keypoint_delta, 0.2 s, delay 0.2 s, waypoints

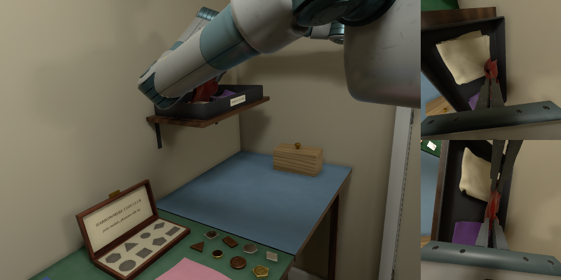R 14 128 1270, -54 82 17, -68 -55 50, 11. L -48 127 1185, -19 77 60, -67 -55 49, 5. Base. Camera 589, -2 30 95, 100 8 0

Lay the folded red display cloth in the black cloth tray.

R517518489495497503501501498 L516517489503503497496497502 B500500500
